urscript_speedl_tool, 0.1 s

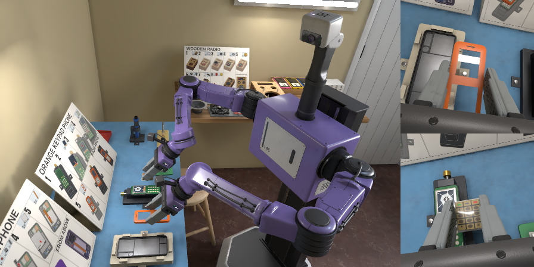R -152 758 839, -64 76 -8, -12 0 99, 33. L -106 741 634, -68 73 -7, -10 -1 99, 47. Base. Camera 848, 4 56 83, 100 -7 0

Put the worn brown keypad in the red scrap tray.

speedl(in_tool([0.110, 0.196, 0.018, 0.07, 0.00, -0.09]), a=5) # right
rq_move(172) # right
speedl(in_tool([0.000, 0.000, 0.000, 0.00, 0.00, 0.00]), a=5) # left
rq_move(152) # left
set_base([0.000, 0.000, 0.00])
